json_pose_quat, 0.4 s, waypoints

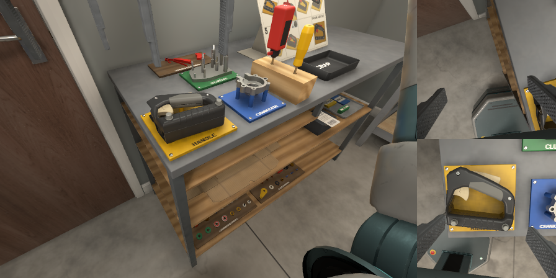R 497 -160 186, 0 0 -100, 0 -100 0, 128. L 664 63 175, 0 0 -100, 0 -100 0, 128. Base. Head -24 44. Camera 129 -33 328, 65 -29 -70, -41 -91 0
{"right": {"position": [0.497, -0.160, 0.186], "rotation": [0.000, 1.000, 0.000, -0.001], "gripper": 0.128}, "left": {"position": [0.664, 0.063, 0.175], "rotation": [0.000, 1.000, 0.000, -0.001], "gripper": 0.128}, "base": [0.000, 0.000, 0.000], "head": [-0.418, 0.769]}

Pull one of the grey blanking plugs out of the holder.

{"right": {"rotation": [0.001, 1.000, 0.000, -0.001]}, "left": {"position": [0.664, 0.062, 0.175]}, "base": [0.014, -0.065, 0.053]}
